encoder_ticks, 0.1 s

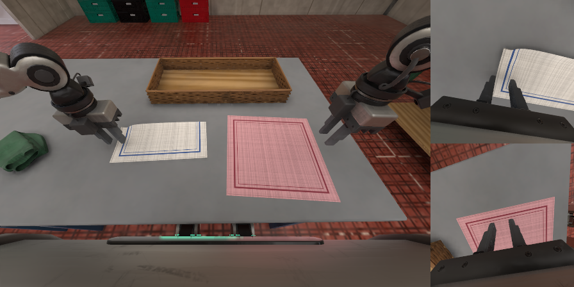R joints 123 73 -123 125 -82 84 -39, 340 -298 871, -3 1 -100, -100 5 3, 29. L joints 110 72 -118 123 91 -78 53, 356 293 833, 0 -2 -100, 7 -100 2, 29. Torso joints 311. Base. Head 0 56. Camera 111 0 1172, 56 0 -83, 0 -100 0
3443,2876,644,3469,1116,3005,1609,29,3305,2864,703,3447,3085,1156,2655,29,311,0,0,2048,2048,2685

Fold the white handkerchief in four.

3461,2981,649,3476,1075,3057,1538,29,3304,2864,704,3447,3084,1156,2655,29,311,0,0,2048,2048,2684
